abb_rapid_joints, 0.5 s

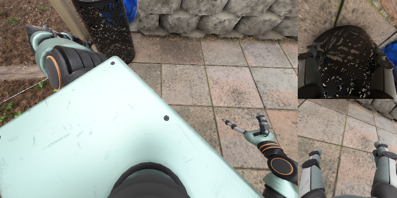R joints -9 33 124 53 -57 44, 503 -216 234, 64 49 -59, 75 -57 34, 126, tips 0 -75 146, 12 74 147, -12 74 147. L joints -43 74 39 160 -38 150, 230 841 104, 51 18 -84, 29 88 37, 126, tips 0 75 145, 12 -74 146, -12 -73 147. Torso joints 13. Head 48 69. Camera 88 42 749, 24 27 -93, 74 -67 0
T_ROB_R: MoveAbsJ [-9.3,33.3,123.6,52.6,-57.4,44.1], vmax, fine, tool0;
T_ROB_R: g_MoveTo 126.1;
T_ROB_R: Set_thumb [0.0,-74.9,145.6];
T_ROB_R: Set_index [11.5,73.6,146.7];
T_ROB_R: Set_middle [-11.5,73.6,146.7];
T_ROB_L: MoveAbsJ [-42.6,73.6,39.0,160.4,-37.7,149.8], vmax, fine, tool0;
T_ROB_L: g_MoveTo 126.1;
T_ROB_L: Set_thumb [0.0,75.4,145.5];
T_ROB_L: Set_index [11.5,-74.4,146.4];
T_ROB_L: Set_middle [-11.5,-73.2,147.1];
Set_torso [13.2];
Set_head [47.6,68.8];

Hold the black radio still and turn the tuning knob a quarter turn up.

T_ROB_R: MoveAbsJ [-9.4,33.5,123.7,52.7,-57.2,44.4], vmax, fine, tool0;
T_ROB_L: MoveAbsJ [-43.6,76.0,45.5,159.2,-33.1,152.8], vmax, fine, tool0;
T_ROB_L: g_MoveTo 123.7;
T_ROB_L: Set_thumb [0.0,75.6,145.6];
T_ROB_L: Set_index [11.5,-74.6,146.1];
T_ROB_L: Set_middle [-11.5,-74.2,146.6];
